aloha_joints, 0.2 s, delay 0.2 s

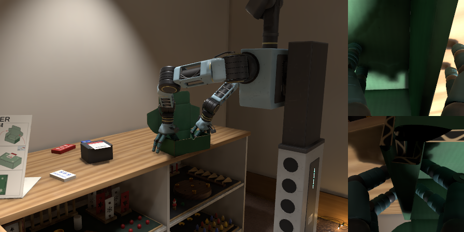R joints 85 23 -122 101 47 -65 20, 486 -99 797, 45 -11 -89, 22 98 -1, 17, tips 19 -10 125, 19 23 130, -19 19 129, -19 -9 126. L joints 82 18 -116 68 91 -62 -50, 525 117 778, 1 5 -100, 21 98 5, 112, tips 18 66 131, 19 -65 131, -19 -65 131, -19 66 131. Torso joints 709. Base. Camera -527 1219 1230, 66 -73 -18, -74 -67 0
[1.428, 0.316, -2.028, 1.192, 1.587, -1.082, -0.875, 1.00, 0.018, 0.066, 0.131, 0.019, -0.065, 0.131, -0.019, -0.065, 0.131, -0.019, 0.066, 0.131, 1.484, 0.409, -2.129, 1.771, 0.817, -1.130, 0.357, 0.15, 0.019, -0.010, 0.125, 0.019, 0.023, 0.130, -0.019, 0.019, 0.129, -0.019, -0.009, 0.126, 0.709, 0.000, 0.000, 0.000]

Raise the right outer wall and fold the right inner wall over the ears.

[1.420, 0.284, -2.051, 1.171, 1.562, -1.091, -0.851, 0.91, 0.018, 0.066, 0.131, 0.019, -0.057, 0.134, -0.019, -0.061, 0.134, -0.019, 0.066, 0.131, 1.461, 0.377, -2.125, 1.728, 0.814, -1.113, 0.347, 0.33, 0.019, -0.028, 0.133, 0.019, 0.023, 0.131, -0.019, 0.025, 0.132, -0.019, -0.032, 0.133, 0.708, 0.000, 0.000, 0.001]
